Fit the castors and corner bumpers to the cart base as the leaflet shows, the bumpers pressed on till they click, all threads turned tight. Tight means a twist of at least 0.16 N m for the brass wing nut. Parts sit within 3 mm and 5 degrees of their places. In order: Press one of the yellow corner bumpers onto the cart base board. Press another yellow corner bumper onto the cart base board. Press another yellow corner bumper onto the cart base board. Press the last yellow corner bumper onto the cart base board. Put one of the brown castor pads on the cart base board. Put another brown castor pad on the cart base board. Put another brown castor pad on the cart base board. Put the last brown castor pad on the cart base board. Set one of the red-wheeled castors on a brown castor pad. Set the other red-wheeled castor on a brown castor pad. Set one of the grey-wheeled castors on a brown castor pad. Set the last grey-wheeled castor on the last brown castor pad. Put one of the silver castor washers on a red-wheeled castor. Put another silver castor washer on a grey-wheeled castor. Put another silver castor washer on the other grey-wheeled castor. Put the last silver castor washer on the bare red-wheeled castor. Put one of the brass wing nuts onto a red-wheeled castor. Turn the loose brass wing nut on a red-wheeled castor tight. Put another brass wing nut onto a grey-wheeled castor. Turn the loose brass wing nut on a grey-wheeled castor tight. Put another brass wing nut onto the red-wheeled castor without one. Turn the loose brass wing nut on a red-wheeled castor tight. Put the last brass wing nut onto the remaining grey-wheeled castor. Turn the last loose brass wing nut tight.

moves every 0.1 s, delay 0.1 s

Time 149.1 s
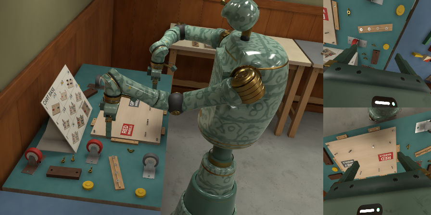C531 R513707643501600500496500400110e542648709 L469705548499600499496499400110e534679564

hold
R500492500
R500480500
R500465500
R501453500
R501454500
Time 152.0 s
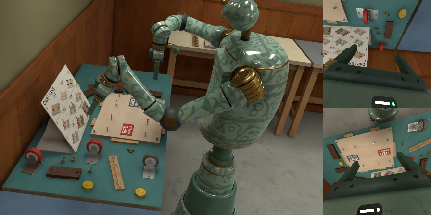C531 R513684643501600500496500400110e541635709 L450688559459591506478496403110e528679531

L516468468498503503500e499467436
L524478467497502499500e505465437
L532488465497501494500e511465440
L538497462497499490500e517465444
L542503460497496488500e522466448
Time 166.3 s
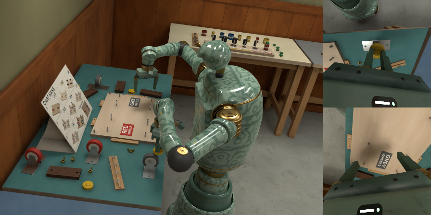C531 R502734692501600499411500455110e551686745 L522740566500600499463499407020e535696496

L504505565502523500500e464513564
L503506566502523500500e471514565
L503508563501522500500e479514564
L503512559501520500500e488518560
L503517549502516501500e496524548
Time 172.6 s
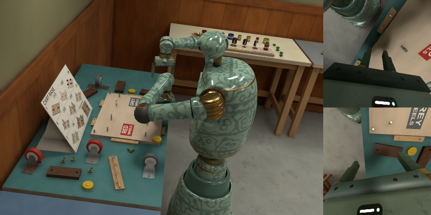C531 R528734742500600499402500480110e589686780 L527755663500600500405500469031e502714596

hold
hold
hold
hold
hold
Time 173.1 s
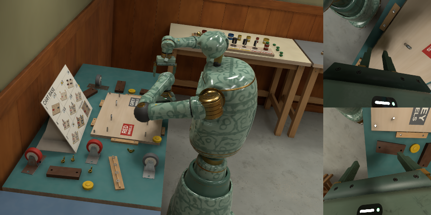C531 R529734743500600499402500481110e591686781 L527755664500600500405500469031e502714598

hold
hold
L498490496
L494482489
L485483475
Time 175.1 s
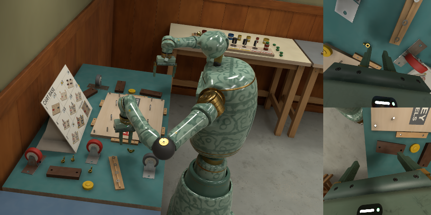C531 R529734743500600499402500481110e591686781 L481753584500600501405501470031e526711528

L466505445
L466505445
L467504445
L467504445
L466504446
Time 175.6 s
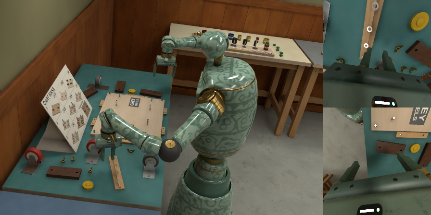C531 R529734743500600499402500481110e591686781 L465756554501600501405501470031e530710524

L467505448
L473504458
L480503468
L488502481
L493502490
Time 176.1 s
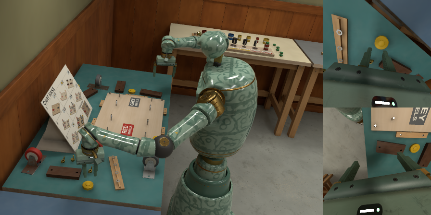C531 R529734743500600499402500481110e591686781 L450758528501600501405501469031e521710531

L497501496
hold
hold
hold
hold
hold
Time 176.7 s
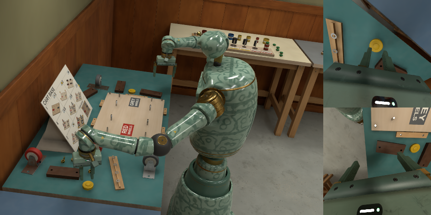C531 R529734743500600499402500481110e591686781 L449758526500600500405500469031e521710532

hold
L503507499
L505515499
L504517499
L502514500
L501511500
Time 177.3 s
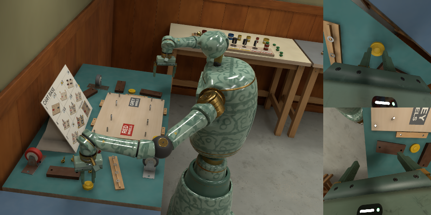C531 R529734743500600499402500481110e591686781 L450764526500600500405500469031e522713532

L500508500
hold
L500503500
hold
hold
L500503500500500500469
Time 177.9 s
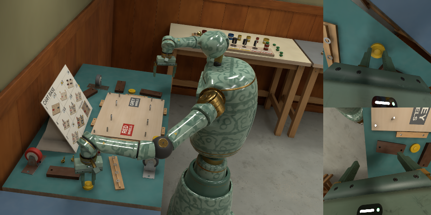C531 R529734743500600499402500481110e591686781 L450766526500600500405500469031e522713532

hold
hold
hold
L501497501
L502487502
L507477507
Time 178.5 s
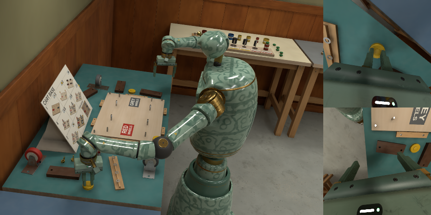C531 R529734743500600499402500481110e591686781 L450766526500600500405500470020e523713532

L515475517
L524482530
L532489542
L534495551
L532497556
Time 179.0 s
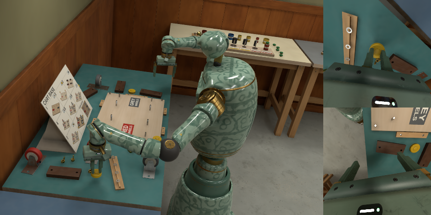C531 R529734743500600499402500481110e591686781 L459756538499600499405498469020e530710524

L527498559e498505503
L520498561
L512499562
L503498564501500499500
L494498563
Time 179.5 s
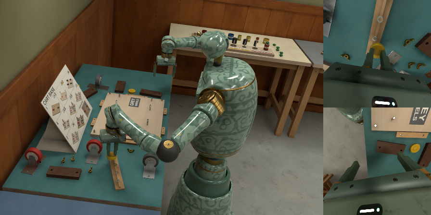C531 R529734743500600499402500481110e591686781 L470755569499600500405499469020e527712527

L485498561
L477498558
L471498555e470506555
L465498552
L461499548
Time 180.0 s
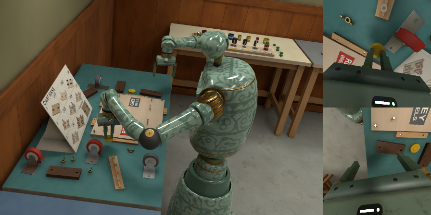C531 R529734743500600499402500481110e591686781 L460754601501600500405501469020e509715550

L463499540
L470499530
L478499519
L486499510
L493500504
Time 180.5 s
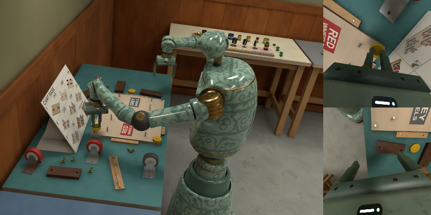C531 R529734743500600499402500481110e591686781 L442754620501600500405501469020e500711579

hold
hold
hold
hold
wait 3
L500501500
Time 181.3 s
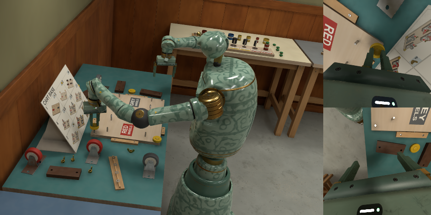C531 R529734743500600499402500481110e591686781 L441754620500600500405500469020e500711580

L500503500
L500507500
L501509500
L501510500
L500511500
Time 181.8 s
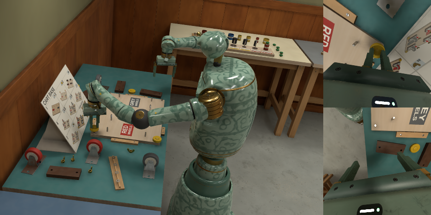C531 R529734743500600499402500481110e591686781 L440758620500600500405500469020e500713580

L500510500
L500509500
hold
hold
hold
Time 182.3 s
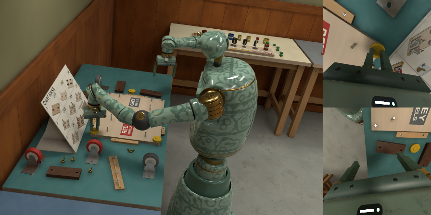C531 R529734743500600499402500481110e591686781 L440761620500600500405500469020e501714581

L500505500
L500508500
L500511500
L500513500
L500514500
L500513500
